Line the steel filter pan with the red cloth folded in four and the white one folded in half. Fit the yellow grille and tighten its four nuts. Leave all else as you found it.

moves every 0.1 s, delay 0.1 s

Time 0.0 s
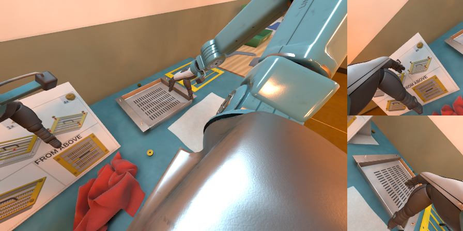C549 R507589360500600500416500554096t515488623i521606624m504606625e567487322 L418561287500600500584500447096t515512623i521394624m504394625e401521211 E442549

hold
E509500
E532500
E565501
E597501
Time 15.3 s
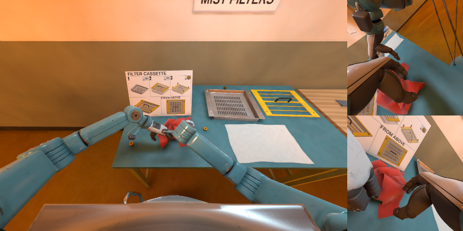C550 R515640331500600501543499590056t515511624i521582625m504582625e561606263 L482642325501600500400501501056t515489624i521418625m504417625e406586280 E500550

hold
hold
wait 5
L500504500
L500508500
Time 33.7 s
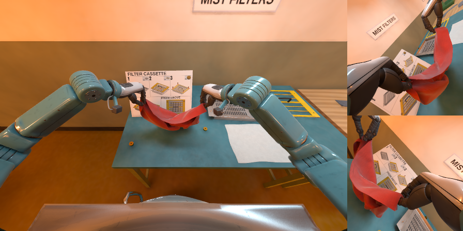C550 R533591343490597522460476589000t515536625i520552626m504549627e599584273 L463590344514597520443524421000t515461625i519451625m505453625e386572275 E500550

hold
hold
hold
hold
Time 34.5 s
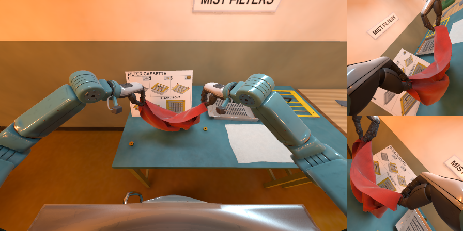C550 R533590343490597522459476588000t515536625i520552626m504549627e600584273 L463590343514597519443524421000t515461625i519451625m505453625e386571275 E500550

hold
hold
hold
R501495500 L499496499501499499500
R503489499 L497489499
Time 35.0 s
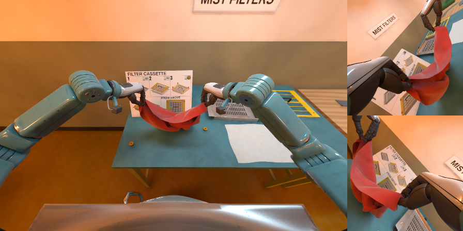C550 R533590343490597522459476588000t515536625i520552626m504549627e600584273 L463590343514597519443524421000t515461625i519451625m505453625e386571275 E500550

R506479499501500501500 L494480499501498500500
R508471498502500501500 L491471498501497500500
R510463498502500501500 L489463497502496499500
R512458497502500501500 L488458497502495498500
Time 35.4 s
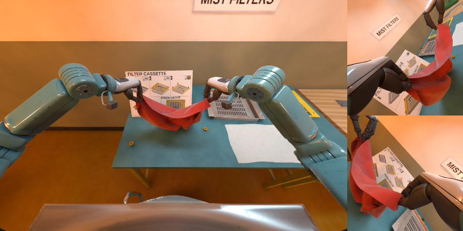C550 R536582342489597523460474588000t515536625i520552626m504549627e602580275 L461582343514597522446526420000t515461625i519451625m505453625e385568275 E500550

R513456497503500501500 L488456498502495498500
R513456497503500501500 L487456498502495499500e494478505
R512456497502500501500 L488456497503496499500e494477504
R512457497502500501500 L488457497503496499500
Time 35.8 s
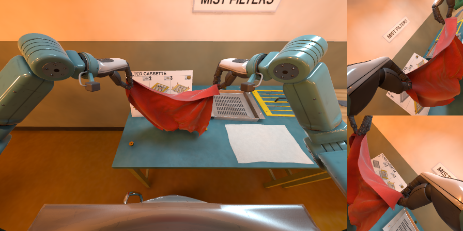C550 R541563341488595527460470587000t515536625i520552626m504549627e604572279 L455563342515595526452530417000t515461625i519451625m505453625e382560277 E500550

R511461498502500501500 L489461498502496499500
R510467499502500501500 L490467498501496499500
R507476499 L493476499501497499500
R505485499501500500500 L495485499501498499500
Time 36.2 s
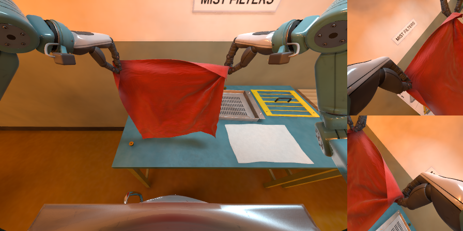C550 R545547340486594530461467586000t515536625i520552626m504549627e605563283 L451546341515594530458533416000t515461625i519451625m505453625e381552279 E500550

R502493500 L497493500
L498498500
hold
R501501500
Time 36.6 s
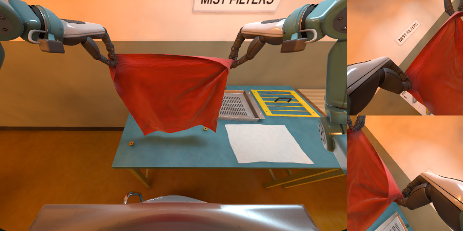C550 R546542340486594531461466585000t516537625i520552626m504549627e605560285 L450542340516594531459534415000t515461625i519451625m505453625e381550279 E500550

hold
hold
hold
hold
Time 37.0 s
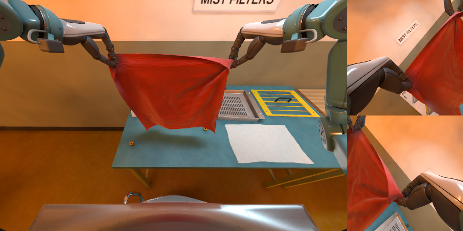C550 R546542340486594531461466585000t516537625i520552626m504549627e605560284 L450542340516594531459534415000t515461625i519451625m505453625e381550279 E500550

hold
hold
hold
hold
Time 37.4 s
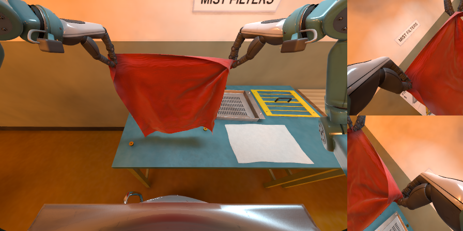C550 R546542340486594531461466585000t516537625i520552626m504549627e605560284 L450542340516594531459534415000t515461625i519451625m505453625e381550279 E500550

hold
hold
hold
hold
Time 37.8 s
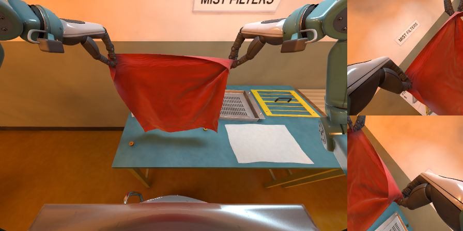C550 R546542340486594531461466585000t516537625i520552626m504549627e605560284 L450542340516594531459534415000t515461625i519451625m505453625e381550279 E500550

hold
hold
hold
hold
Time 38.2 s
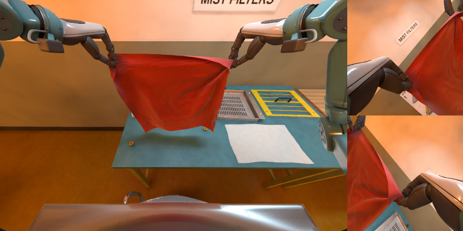C550 R546542340486594531461466585000t516537625i520552626m504549627e605560284 L450542340516594531459534415000t515461625i519451625m505453625e381550279 E500550

hold
hold
hold
hold
